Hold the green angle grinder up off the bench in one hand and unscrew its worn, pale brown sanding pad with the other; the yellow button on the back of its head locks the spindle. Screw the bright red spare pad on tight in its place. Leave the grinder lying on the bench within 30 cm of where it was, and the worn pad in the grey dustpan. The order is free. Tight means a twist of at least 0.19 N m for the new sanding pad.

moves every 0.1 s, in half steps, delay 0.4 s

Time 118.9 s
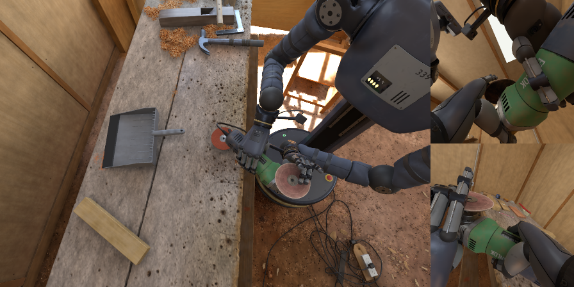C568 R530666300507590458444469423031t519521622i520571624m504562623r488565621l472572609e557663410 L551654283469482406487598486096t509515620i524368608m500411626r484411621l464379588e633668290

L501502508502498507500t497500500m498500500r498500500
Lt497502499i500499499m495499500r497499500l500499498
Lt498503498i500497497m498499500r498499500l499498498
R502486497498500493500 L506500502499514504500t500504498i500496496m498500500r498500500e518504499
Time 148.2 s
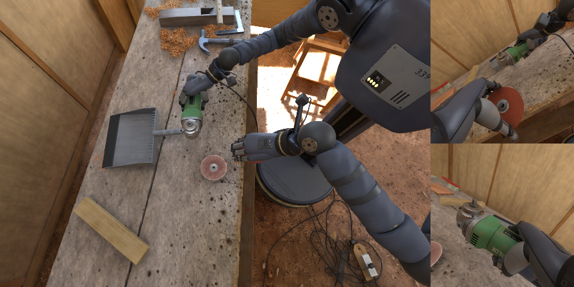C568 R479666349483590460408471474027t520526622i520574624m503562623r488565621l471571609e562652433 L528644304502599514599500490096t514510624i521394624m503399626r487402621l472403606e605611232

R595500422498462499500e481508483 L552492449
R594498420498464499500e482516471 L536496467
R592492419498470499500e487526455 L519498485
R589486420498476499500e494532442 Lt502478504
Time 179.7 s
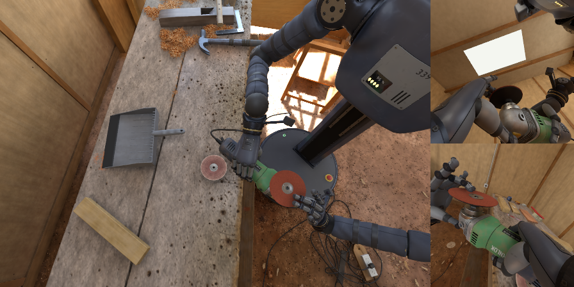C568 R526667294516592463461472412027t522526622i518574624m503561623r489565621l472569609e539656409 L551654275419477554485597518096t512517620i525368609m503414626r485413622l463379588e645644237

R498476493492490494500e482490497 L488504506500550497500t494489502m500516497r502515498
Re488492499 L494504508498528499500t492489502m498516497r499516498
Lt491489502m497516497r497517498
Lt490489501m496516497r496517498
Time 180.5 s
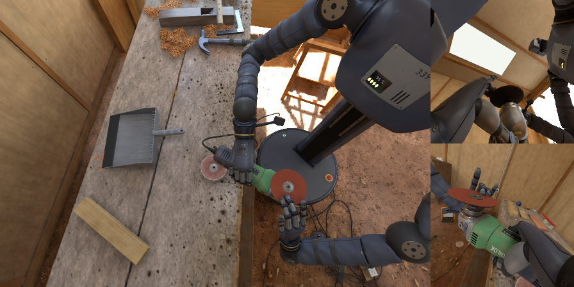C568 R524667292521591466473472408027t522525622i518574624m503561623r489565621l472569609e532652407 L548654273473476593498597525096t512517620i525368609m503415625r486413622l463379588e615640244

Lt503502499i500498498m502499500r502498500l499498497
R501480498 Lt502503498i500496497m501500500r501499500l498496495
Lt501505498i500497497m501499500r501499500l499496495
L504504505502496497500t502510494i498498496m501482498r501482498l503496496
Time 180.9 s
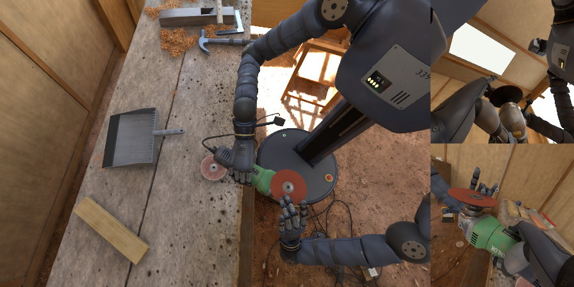C568 R524667292522591465473472408027t522526622i518574624m503561622r489565621l472569609e532652407 L547654273473476593498597524096t511519620i525367609m503411625r486409622l463380589e615640245

R501484506495502496500 L510504507501476496500i497502500m501472492r502477494l505498497
R504486511497508498500 L517502508500454497500t500503497i497506503m501474490r502472487l505499499
R509490514498512499500 L523498510498432499500t501497501i498512509m500485492r501482489l503499499
R512490514500514500500 L525498517500418497500i499513509m500498497r499496496l502500500
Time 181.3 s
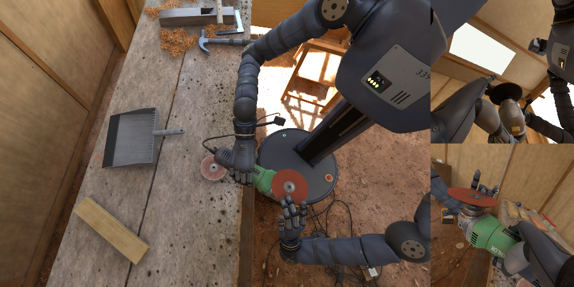C568 R525666291522591464473471408027t522526622i518574624m504561622r489565621l472569609e532652406 L547654274471476593499597525096t513524617i524365606m504402625r487400621l463376584e615640245

R511490516500514500500 L523498520498412496500t501498501m499503500r499504502l502501501e615520497
R511496516500514497500 L519498522497412498500i500505503m500503501r499506503l502502503e595526517
R511496516500514497500 L515498524497412500500i500502501r500503502l502503504e575540540
R511492516500516500500 L511498526497412500500l502504505e558552562
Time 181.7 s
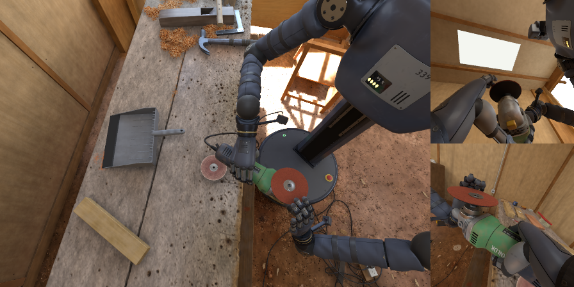C568 R526666293520590461465470411027t522526621i519574624m504561622r489565621l472569609e536654409 L549655275432477570490597522096t515526615i521375613m504377616r488374610l468375583e638643238

R512488514500516500500 L507498528498412499500l502506506e538558579
R512490514500514500500 L504498528497412500500l501505506
R510490513498514499500 L499500527496416499500
R509490512498514499500 L496500522496422499500
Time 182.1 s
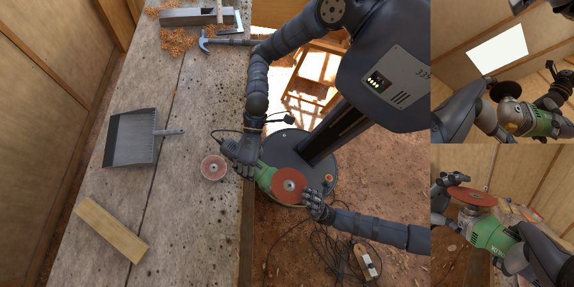C568 R527666296515590459455470416027t522526621i519574624m504561622r489565621l472569609e543657411 L551655278403479514481598510096t515526615i521381616m504380617r488380613l470378587e655651245

R510490510500510500500 L495500519496436499500
R508490506500508500500 L496500515497454500500e473524562
R505488504 L500498507497476500500
hold
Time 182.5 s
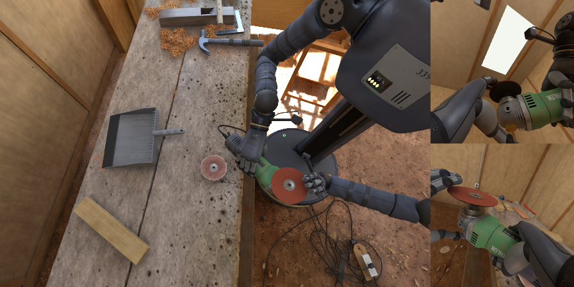C568 R529666298511590458445470422027t522526621i519574624m504561622r489565621l472569609e551660411 L551655280413480455480598496096t515526615i521381616m504380617r488380613l471383592e656664267

L503498500500500500500
hold
Lt503503500i502499501m500506506r499506505l492496496
Lt505496504i503492496m499513505r499517506
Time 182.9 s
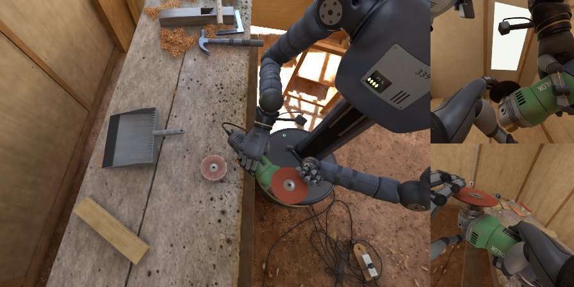C568 R530666298509590458442470424027t522526621i519574624m504561622r489565621l472569609e553661411 L551655281425479437482598490096t515526615i521381616m504380617r488380613l471383593e653667276

Lt505486508i503491495m499516504r499517506
Lt498482507i502490493m500517503r500517504
Lt496478506m500514503r501517502
Lt496482503i500496497m500513502r501517502
R503488502 Lt497490501i500498499m500514501r501517501
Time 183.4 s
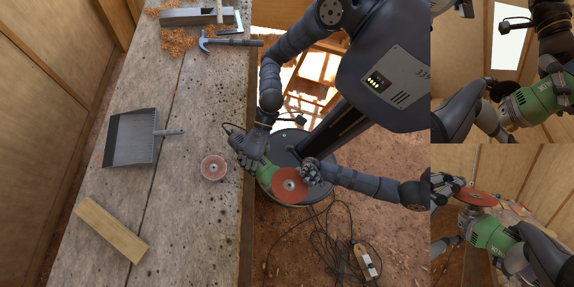C568 R530666298509590458443470424027t522526621i519574624m504561622r489565621l472569609e553661411 L551655282425479437482598490096t519525617i523376614m504389622r487391618l464380589e653667276

Lt494498499m500515500r501517501
Lt495499499m501516499r501517500
Lt495497500m501516499r502517500
Lt495494501m502516498r502517499
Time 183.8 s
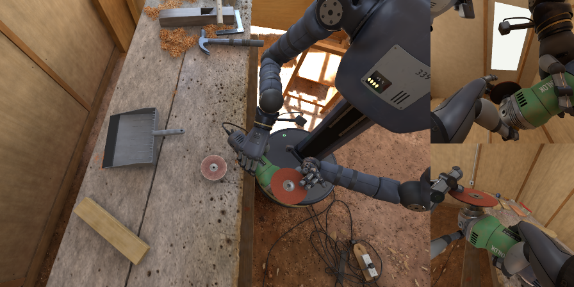C568 R530667299509591458443470424027t522526621i518574624m504561622r489565621l472569609e553661411 L551655282425479438481598490096t517508623i525368608m504402624r487402621l463379589e653667276

L500504503m502515499r503517499
Lt494492502r503517499
Lt494491502m501512499r503516499
L500506500501504498500t493490502r502516499
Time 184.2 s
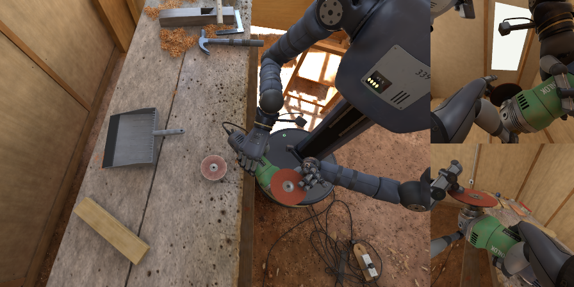C568 R530667299508591459442471424027t522526622i518574624m504561623r489565621l472569609e553661411 L551654281425479437481598490096t515515620i525367608m504409624r486409621l463379589e653667276

R501480498495494496500 L504506495501522498500
R499480494495488496500 L507504490500544500500t493490502r501516499
R496482492494484495500 L509506482500566500500r500516499
R494482491494482495500 L507506475501582498500t495490502r499516499e517442385
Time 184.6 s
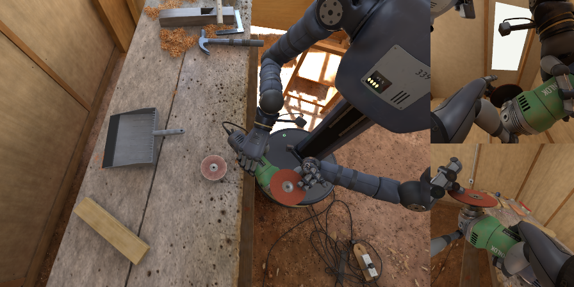C568 R530667299508591460442471424027t522526622i518574624m504561623r489565621l472569609e553661410 L551654281425479438481598490096t514516621i525367608m505412625r488412621l463379589e653667275

R493482490494480498500 L503506472501588498500t498490502e497434385
R492482491494480498500r499500500l501500500e455476506 L498506473500590500500t499490502m500510498r499516499e479436403
R493478492494480495500e455476506 L494506475500590500500t500490502e458442423
R494478491494480495500e456476502 L490504477501590498500e438448440
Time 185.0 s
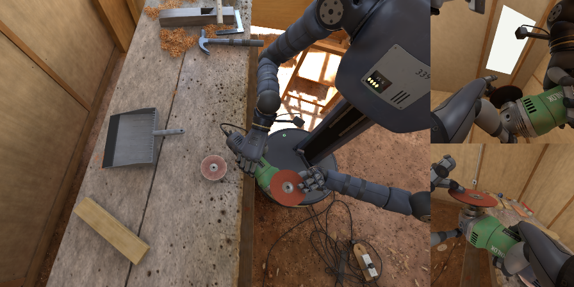C568 R529668297511591460447471420027t522526621i518574624m503561623r489565621l472569609e548659410 L552654280407478469478597498096t511516621i525367608m505413625r488412621l463379589e658659257

R496480489494480495500r500501500l501498500e458476498 L486506479501590498500t497491502r502515499e418458460
R496480489494480495500e461478498 L482506481501590498500t495491502r503516499e399470481
R496480489494480495500e465480496 L478506486501588498500t492491501r504516499e386480501
R494478488492482497500r500498500e468480496 L478506493501582498500t491490501m500511499r504517498e379488523
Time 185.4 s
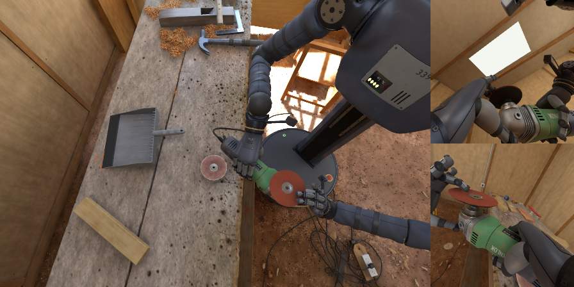C568 R526667295514591462456471415026t522526621i518574624m503561623r488565621l472570609e542657410 L552654277406477524479597511096t513515621i525367608m504412625r486412621l463379589e653649243

R496478489491486496500e475484496 L481504498500566497500t490490501
R498478493492490494500e481488498 L486504502500550497500r501517499
R502478497494494495500r500504501e487492500 L494504505500530497500t492490501r499517499
Re493494502 Lt495491502r498517499
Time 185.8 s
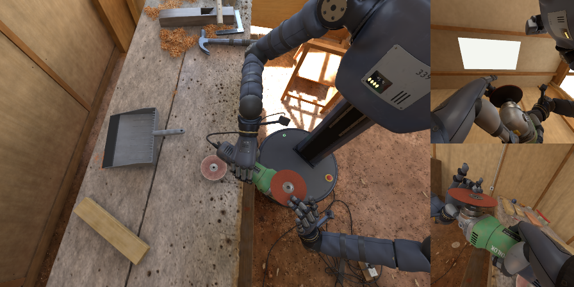C568 R525667293520591464468472410027t522526621i518574624m503561623r488566621l472569609e533652408 L549654274445476580491597523096t514515621i525367608m505412624r488411621l463379589e627641239

L504504505t497491502r497517499
Rr500498499 Lt499491502
R501478498r500494498 Lt500493502m500508499r499513499
L501506506501500498500t500498501m500503500r501504500
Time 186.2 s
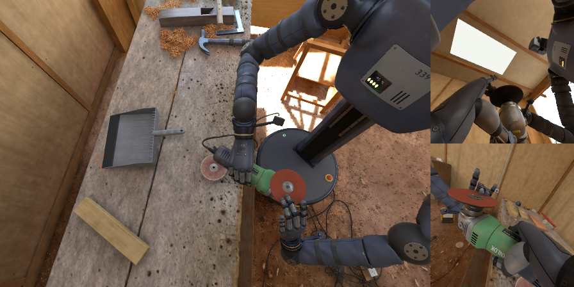C568 R524667292522591465473471408027t522526621i518574624m503561623r488566621l472569609e531651407 L547654273472477593499597524096t510514621i525367608m504412624r488411621l463379589e615640244

Rr500499500 Lt499501499i500499499m501499500r502499500l500499499
Rr500505501 Lt499502499i500498498m501498500r502498500l499498498
Lt499502498i500497497m500499500r501499500l499497497
Rr500502501 L502504504t500504498i500496496m500499500r500499500
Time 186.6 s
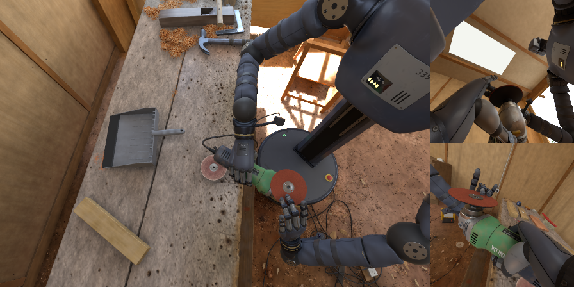C568 R524667292522591465473471408027t522526621i518574624m503561623r488564620l472569609e531651407 L548654273472477593499597524096t511515621i525367608m504412624r485411622l463379589e615640244

Rr500494498 L502504504500496497500t502510494i498499497m500483498r500487499l503498497
R501484506495502496500 L508504506500478497500t502510494i497506503m500473491r500474490l505498497
R506486509497506498500r500499500 L515502507500456497500t502505497i497511508m500471489r500474488l505498497
R509490514500510497500r500505502 L523498510500434497500t503499500i498513509m500487493r501482490
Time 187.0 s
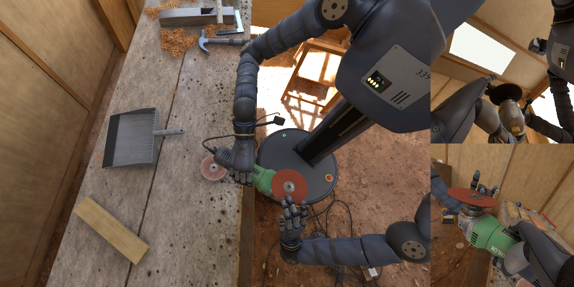C568 R524667291522591464473470408027t522526621i518574624m504561623r488567621l472569609e531651407 L548654274472476593499597524096t510518619i525365606m504405624r487403621l463378587e615640245

R513492515501514498500 L526498515500420497500i499510507m500500499r500497498l501497497
R511492516500516500500 L523498520498414499500i500507504r500504502e614520496
R511496516500516500500r500499500 L517498523498412499500t501500500r500506503l501500499e595526517
R509494514498514499500r500497499 L513498525498412499500l501503503
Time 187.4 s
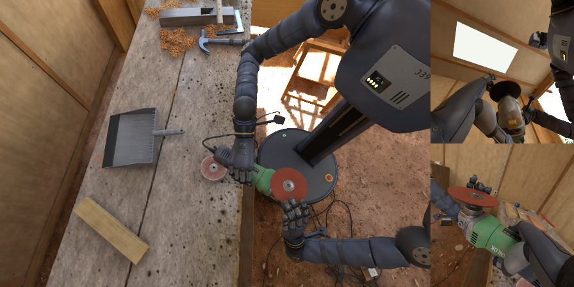C568 R524666292522590462470469410027t522526621i518574624m504561622r488562619l472569609e532651408 L548655274457477587496597524096t512528614i522369608m504380618r487380614l468378587e624641240

R512492514500514497500 L511498526498412499500l502504505
R512490514501514498500r500501500 L507498528497412500500
R512490514500516500500 L504498528496414499500l501503504e518560592
R512490514500516500500 L501498526496416499500l501504505e497558599
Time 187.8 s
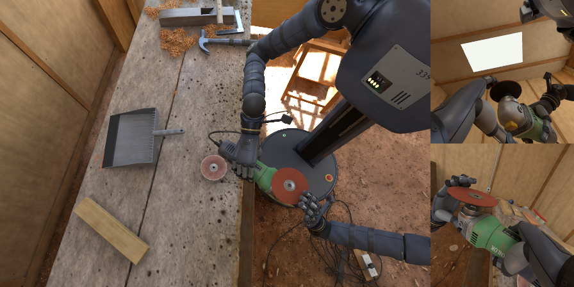C568 R527666295517590460459470414027t522526621i519574624m504561622r488566621l472569609e540655411 L551655276410479538484597516096t515526615i521380615m504379616r488379612l469376585e652648242

R513490513500514500500r500499500 L496498525497420500500e481552604
R510490510500510500500 L495500519497434500500
R507490508500508500500 L496500515496452499500
Rr500501500 L498498509497474500500
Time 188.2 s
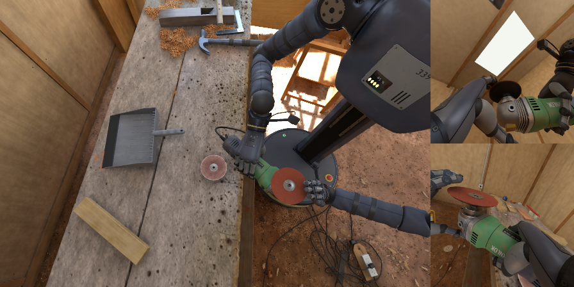C568 R529666297513590459449470419027t522526621i519574624m504561622r488566621l472569609e547659412 L551655279405480476479598501096t515525615i521380615m504379616r488379613l471380590e657661261

Rr500503500
L503498500500500500500
Rr500497499
Rr500493498 Lt502503500i502502502m500506506r499506505l493497497
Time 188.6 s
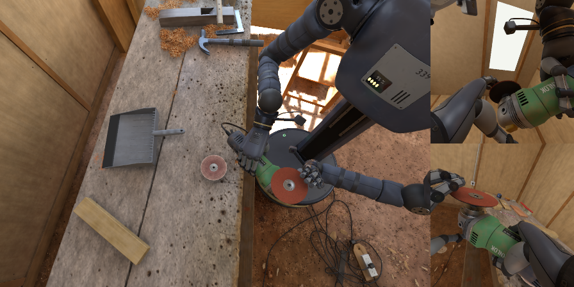C568 R530667299509590458443471423027t522526621i519574624m504561622r488565621l472569609e551660411 L551655281422480440481598491096t515526615i521380615m504379616r488379613l472383593e653666275

Lt505497504i503493497m500513505r499516506l492496496
Rr500501501 Lt506487508i502492496m499516504r499517506
Rr500507502 Lt499482507i501491494m499517503r500517505
Lt496476506i501493496m500514503r501517503
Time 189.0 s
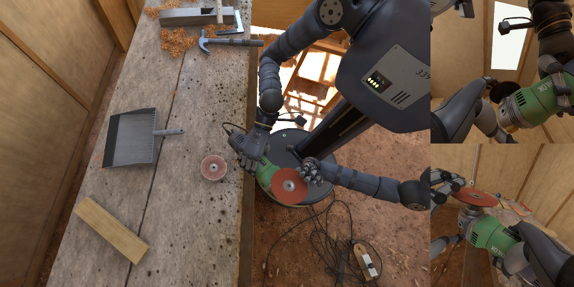C568 R530667298509591458443471424027t522526621i519574624m504561622r488565621l472569609e552660411 L551655282425480437482598490096t515526615i521381615m504380617r488380613l471383593e653667276

R503488502498500499500 Lt496479503m500513502r501517502
R503488502r500494498 L502500501t497485502i501497498m501513502r501517501
Lt495492501i500499499m501514501r501517501
Lt495494501m501515500r501517500
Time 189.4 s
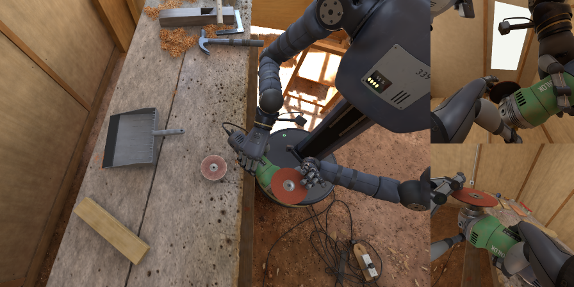C568 R530667298509591458443471423027t522526621i519574624m504561622r488564621l472569609e552660411 L551655282425480438482598490096t520516622i524373612m504396622r487397620l464380589e653667276

Rr500503501 Li500496497m501517499r502517500
Rr500507502 Lt494490501m501517498r502517500
Lt493489502m501517498r503517499
Rr500499500 Lt492488502i500499499m501517498r503517499
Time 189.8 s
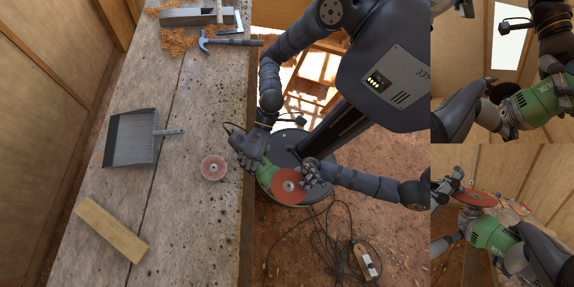C568 R530667299509591459442471424027t522526621i518574624m504561623r488562619l472569609e552660411 L551655282425479438481598490096t516509623i525370611m504406625r486405622l464380589e653667276

Rr500493498 L502504501500504500500t491487502r503517499
R500482500495494496500 L505504496500522500500t489486502m501516498r502517499
R498482496495490496500r500501500 L507504490501544498500t489485502m500516498
R495482494495486496500r500506502 L509506482501566498500t490485502m500516497r500517499
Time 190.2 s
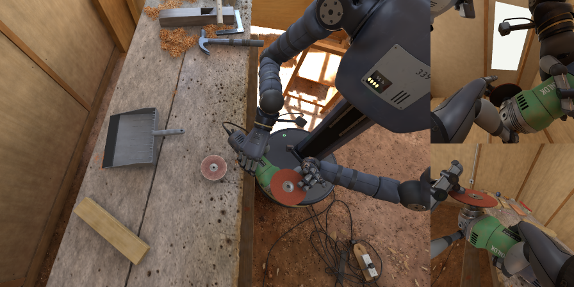C568 R530667299508591460442471424027t522526622i518574624m504561623r488568621l472569609e552661411 L551654282425479438481598490096t515513622i525367608m504411625r487410622l464380589e653667276

R493484492495482496500 L508506476500582500500t492485502m500516497e515444385
R492482491495480496500r500500501 L503506472500588500500t496485502m500516497r499517498e497436385
R492482491494480495500r500496499 L498506473501588498500t498485503m501516497e480436401
R493480492494480495500 L494506475501590498500t500486503m502516498e460442421
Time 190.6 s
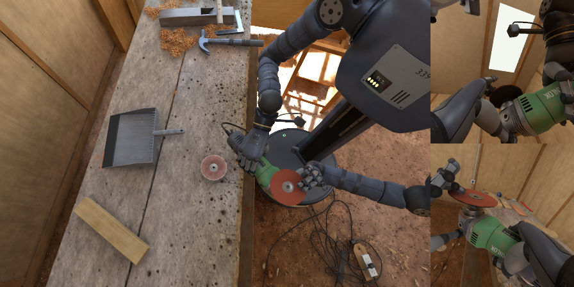C568 R529668298510591460445472421027t522526621i518574624m504561623r488563620l472569609e548659411 L551654281413479456479598496096t510515621i525368609m504412625r489412622l464380589e657662264

R496478492492480497500r500503500 L491504478503590500500t501486503e438450440
R496480489492478497500e460476500 L487506480503590500500t501486503m503515498
R497480488494480495500e460476497 L482506484501590498500t500486503
R495480486494482495500r500495499e464478495 L477506487501588498500r501516498
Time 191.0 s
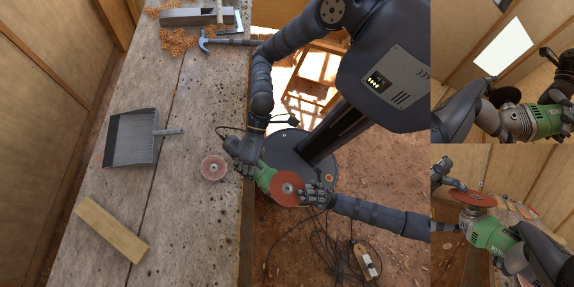C568 R527668296514591462453472416027t522526621i518574624m503561623r488565621l472569609e543657410 L552654278403478508479597508096t509514621i525368609m503413625r487412621l464380589e656652247

R496480489494482495500r500493498e469480494 L478506493501582498500t497486502
R497478490494486495500e475484496 L483504499501566498500t494486502m500515498r501516499
R498478493492490497500r500505501e482488497 L488504503501550498500t492486502m498515498
R501478496e490492500 L495504506500530497500t490485502m497515499
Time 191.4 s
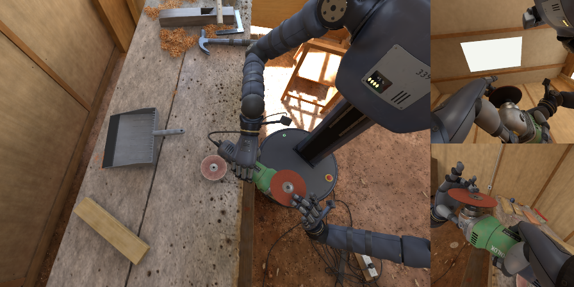C568 R526667294518591464464472411027t522526621i518574624m503561623r488567621l472569609e535653409 L551654275428476566487597521096t514515621i525368609m505413625r487412621l464380589e640643237

R501478498494496495500e493496502 Lt488485501m497515498
R504478498494498495500r500495499e496496502 Lt488485501m498516498
Re496496502
Lm501517497r502517499
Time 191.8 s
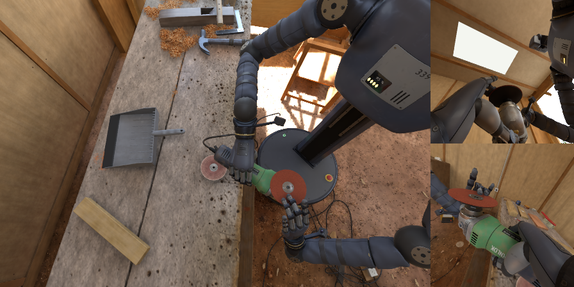C568 R524668292522591465473472408027t522526621i518574624m503561623r488564620l472569609e530650408 L548655274470475592499597525096t514514621i525368609m504412625r487411621l464380589e616641244

Rr500505501 Lt492489501m501513498r502513499
L498504506t498496501i500499500m500504500r501504500
Lt500501499m499500500r500499500l500499499
Rr500497499 Lt501503498i500498498m499499500r499499500l499498498
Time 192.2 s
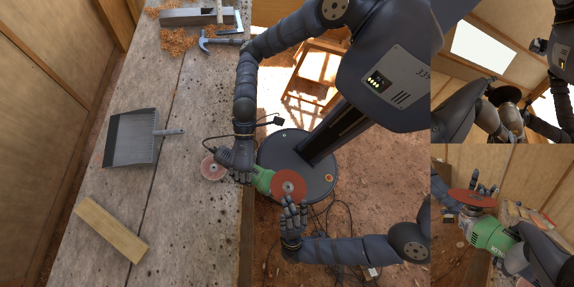C568 R524668292522591465473472408027t522526621i518574624m503561623r488562620l472569609e530650408 L548654274472476593500597525096t511514621i525368609m502412625r486410622l464380589e616641244

Rr501493498 Lt501503498i500497497m499500500r500499500l499498498
Lt500504498i500496496m499500500r500499500
Rr500501501 Lt502510495i498500498m500483498r501486498l503498498
Rr499507502 Lt503512494i497506504m501474492r501477492l505498498
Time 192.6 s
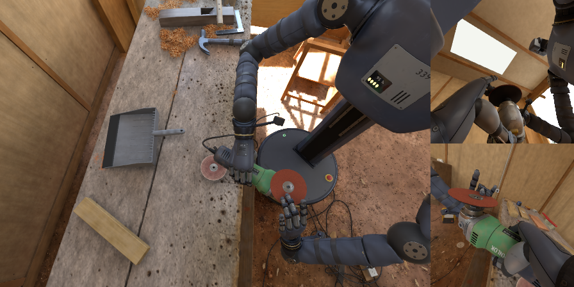C568 R525667292523591465473471408027t522526621i518574624m504561623r488567621l472569609e530650408 L548655274472476593500597525096t511515620i525368609m502407625r487405621l464379588e616641244

Lt503508496i497512508m503474490r502476490
R499490504 Lt502501499i498512508m502486492r501483491l503499498
R501492506498500499500r501494498 L506498502500488500500i499509506m501498498r500496498l502499499
R504490508500504500500 L511498506498468499500t501498501i500505503m500503501r500503501
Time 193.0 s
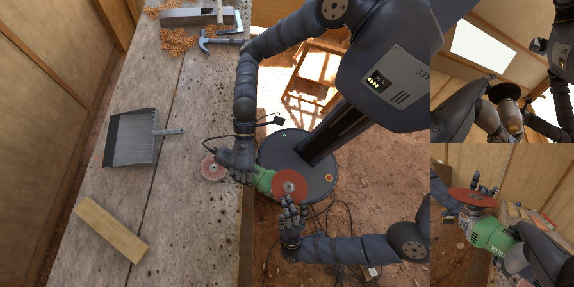C568 R525666291523590464473470408027t522526621i518574624m504561623r488563620l472569609e530650408 L548655275472476593500597525096t512523617i524366606m502396624r487395620l464377586e616641245

R507490510500508500500 L517498508498444499500
R510488513500512500500r500502501 L524498511498426499500l501500500
R513490515501514498500r499505502 L523498515497416498500m500501500l501502503e618516487
R512494514501516498500 L520498520497412498500l502504505e605524507
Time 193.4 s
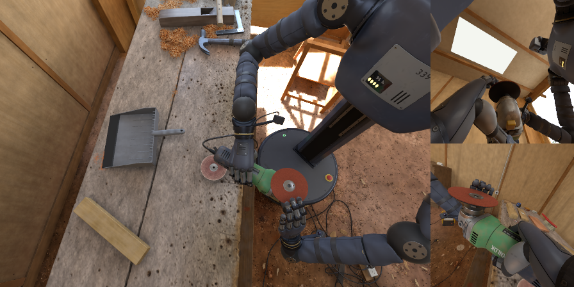C568 R524666291523590463471470409027t522526621i518574624m504561623r488565620l472569609e531650409 L548655275466476591499597525096t515527615i521379615m504378616r488376612l469376585e622641241

R509494514500516500500 L515498524498412499500l502505506e588534530
R509492514498514499500r500499500 L513498525497412500500l502505506e570546551
R512488514498514499500 L509498527496412499500l501504504e551554569
R512490514500516500500 L505498526496412499500e530560586
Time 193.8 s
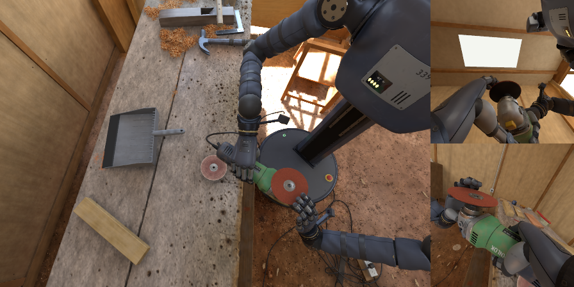C568 R526666294520590461463470412027t522526621i518574624m504561623r488565621l472569609e536653410 L550655276422479559489597520096t515526615i521380616m504380617r488379613l470377585e646644238

R512490514500516500500r500502500 L501498526497414500500l500501501e509562600
R510490513500514500500 L497500523496418502500e489558607
R509490512500512500500 L496500522494428501500e476546600
R508488509498510499500r500496499 L494500518496442499500e472532582
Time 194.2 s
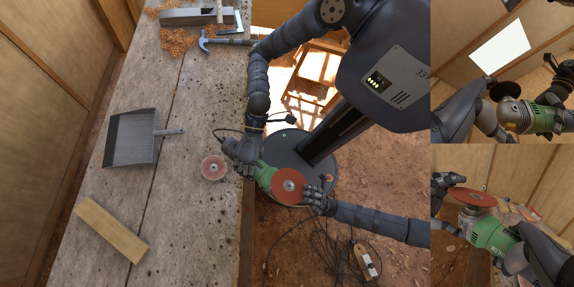C568 R528666296515590459453471417027t522526621i518574624m504561623r488565621l472569609e543657412 L551655279402481500481598507096t515526615i521380616m504380617r488379613l472383592e658656252

R508488506500506497500r500494498 L497500510498462499500
L501500506498484499500
R502490501500500500500r500503501
Rr500506502 L503498500499500502500
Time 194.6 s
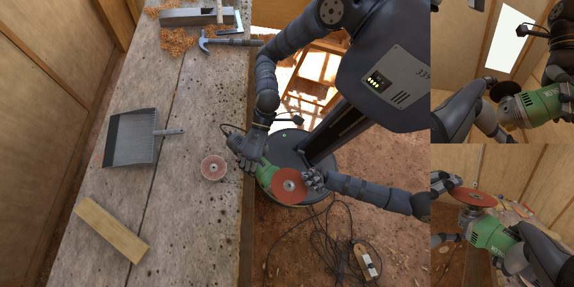C568 R530666298510590458444471423027t522526621i518574624m504561623r488567621l472569609e550659412 L551655281418480447480598493096t515526615i521380616m504380617r488379613l472383593e654666273

L502498501
Rr500499500
Rr500495499 Lt503503501i503490495m500515507r500514508l492496496
Lt502492506m500520506r499524507
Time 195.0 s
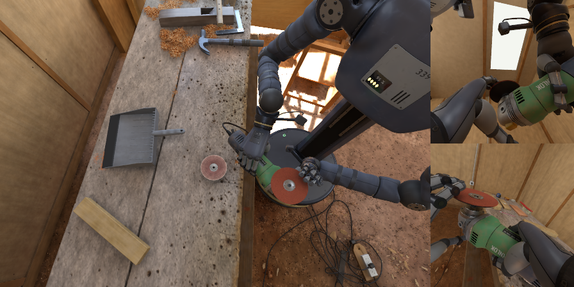C568 R530666298510590458442471424027t522526621i518574624m504561623r488564620l472569609e550660412 L551656282425480438482598490096t515526615i521380616m504380617r488379613l472383593e653667276

Rr500503500 Lt501481508i503491494m500521505r499524506
Lt499469506i501495496m500521502r500525503
Lt499466505m500520502r501501502
Rr500495499 Lt498474502m499520501r501514501
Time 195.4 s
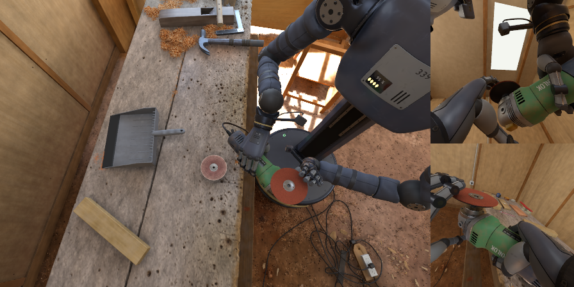C568 R530666298510590458442471424027t522526621i518574624m504561623r488564621l472569609e550660412 L551655282425479438482598490096t517525617i523375613m504387621r488386617l468381591e653667276

Lt496479502i500499500m500521500r501524500
Rr501493498 Lt500482502m500523499r501526500
Rr500505501 Lt501479502r501522500
Lt499475502m501517498r502518500
